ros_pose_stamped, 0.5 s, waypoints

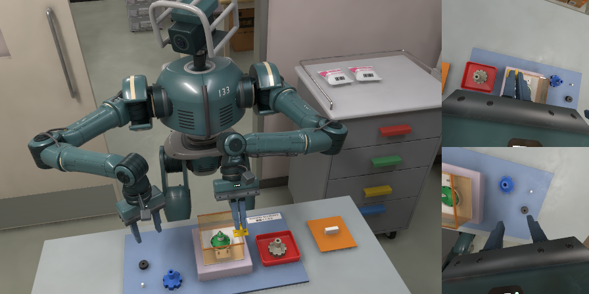R 467 -208 147, 6 3 -100, 44 -90 0, 48. L 509 30 173, 52 0 -86, 1 -100 0, 5. Base. Camera 1170 -105 927, -79 11 -60, 17 99 -3
right_pose: {position: {x: 0.4669, y: -0.2084, z: 0.1472}, orientation: {x: -0.973, y: -0.226, z: -0.036, w: 0.009}}
right_gripper: {position: 0.0480}
left_pose: {position: {x: 0.5092, y: 0.0302, z: 0.1733}, orientation: {x: 0.963, y: 0.003, z: 0.268, w: 0.001}}
left_gripper: {position: 0.0047}
base: {forward: 0.0000, left: 0.0000, turn_left: 0.000}

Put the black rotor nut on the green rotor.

right_pose: {position: {x: 0.4679, y: -0.2390, z: 0.0592}, orientation: {x: -0.970, y: -0.243, z: -0.001, w: 0.003}}
right_gripper: {position: 0.0489}
left_pose: {position: {x: 0.5032, y: -0.0175, z: 0.1173}, orientation: {x: 0.963, y: 0.002, z: 0.268, w: 0.002}}
left_gripper: {position: 0.0000}
base: {forward: -0.0005, left: 0.0001, turn_left: 0.000}
